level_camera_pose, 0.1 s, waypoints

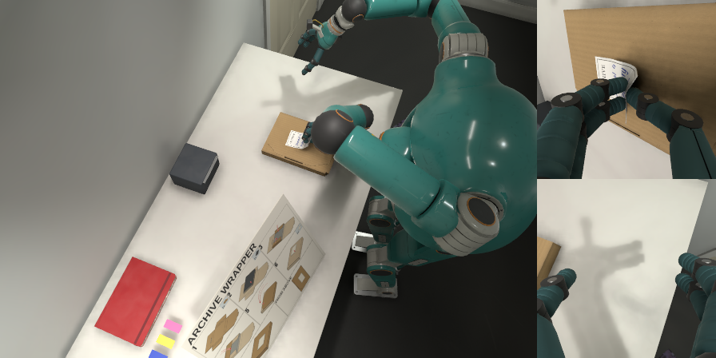R 101 1102 991, -56 83 0, 0 0 100, 105, tips 0 -62 145, 12 60 147, -12 60 147. L 112 1179 717, -52 82 22, 76 57 -32, 0, tips 0 7 144, 12 -7 146, -12 -6 146. Base. Camera 1239, -2 90 44, 100 2 0
R525775498444583500500500600105t500500500i500500500m500500500 L528795429448582522576557468000t500500500i500500500m500500500 B500500500

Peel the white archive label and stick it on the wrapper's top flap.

R525775498444583500500500600106i500501500 L528795429458589518582546466000t500502500i500498500m500498500
